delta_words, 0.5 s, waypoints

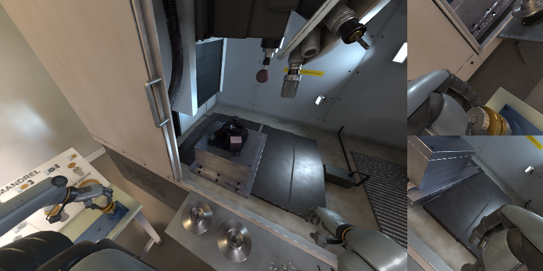R 383 556 158, 1 100 1, 34 -1 94, 30, tips 17 23 124, 26 70 125, 6 70 124, -15 71 121. L -477 660 290, -1 100 0, -71 0 -70, 31, tips 17 -21 124, 25 -68 125, 6 -69 125, -13 -42 57. Base. Head 20 40. Camera 795, 0 64 77, 100 0 0

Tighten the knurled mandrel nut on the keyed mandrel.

R down 1 away 1 tipaway 0t500501500i500500500m500500500r500500500 L right 1 up 2 away 3 cw 42 open 2t500502500i500499500m500499500r500500500 B500500500 E499500
